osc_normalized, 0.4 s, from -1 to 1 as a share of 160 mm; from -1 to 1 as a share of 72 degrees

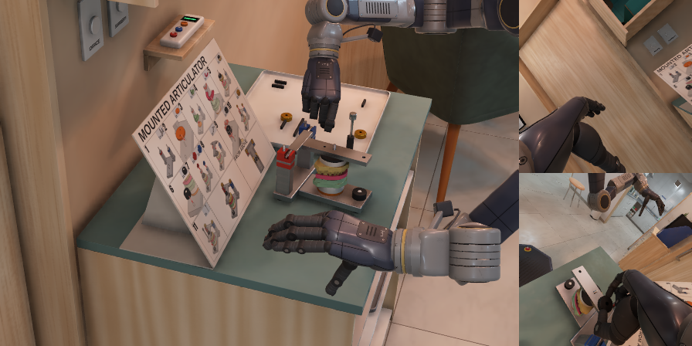R 453 -197 152, 0 0 -100, 5 100 0, 14, tips 18 26 107, 17 66 108, 6 45 63, -10 43 56, -22 41 51. L 532 386 278, 65 -17 -74, -72 19 -67, 96, tips 15 12 123, 21 -106 124, 4 -106 125, -13 -107 122, -28 -104 102. Base. Camera 618 1324 1054, -2 -83 -56, -100 0 3

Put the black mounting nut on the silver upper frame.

[-0.071, 0.170, -0.072, 0.001, -0.001, 0.076, 1.00, 0.000, 0.000, 0.000, 0.000, 0.000, 0.000, 0.000, 0.000, 0.000, 0.000, 0.000, 0.000, 0.000, 0.000, 0.000, 0.000, 0.002, -0.001, 0.000, 0.000, 0.000, -1.00, 0.000, 0.000, 0.000, 0.000, 0.000, 0.000, 0.000, 0.000, 0.000, 0.000, 0.000, 0.000, 0.000, 0.000, 0.000, 0.000, 0.000, 0.000]
